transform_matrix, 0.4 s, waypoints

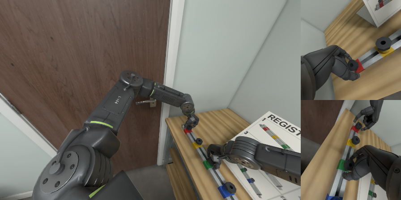R 470 21 55, -15 -14 -98, 73 65 -20, 29, tips 13 11 104, 13 69 106, 6 36 62, -8 34 55, -18 33 50. L 579 190 55, -18 9 -98, -86 47 20, 30, tips 13 -10 105, 13 -68 105, 5 -37 62, -8 -34 55, -18 -33 50. Base. Camera 116 64 548, 58 59 -57, 71 -70 0
right matrix: -0.665 0.733 -0.147 0.470 0.747 0.649 -0.143 0.021 -0.010 -0.205 -0.979 0.055; gripper: 0.029; thumb: 0.013 0.011 0.104; index: 0.013 0.069 0.106; middle: 0.006 0.036 0.062; ring: -0.008 0.034 0.055; little: -0.018 0.033 0.050
left matrix: -0.480 -0.859 -0.178 0.579 -0.877 0.471 0.091 0.190 0.006 0.200 -0.980 0.055; gripper: 0.030; thumb: 0.013 -0.010 0.105; index: 0.013 -0.068 0.105; middle: 0.005 -0.037 0.062; ring: -0.008 -0.034 0.055; little: -0.018 -0.033 0.050
base: 0.000 0.000 0.000

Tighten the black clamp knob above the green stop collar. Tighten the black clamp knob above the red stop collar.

right matrix: -0.992 -0.127 0.027 0.473 -0.130 0.972 -0.194 0.021 -0.002 -0.196 -0.981 0.055; gripper: 0.030; thumb: 0.013 0.010 0.104; index: 0.013 0.068 0.106
left matrix: 0.465 -0.869 -0.170 0.579 -0.886 -0.456 -0.091 0.189 0.002 0.193 -0.981 0.055; thumb: 0.013 -0.009 0.105; middle: 0.006 -0.037 0.063; little: -0.017 -0.033 0.048
base: 0.000 0.000 0.001
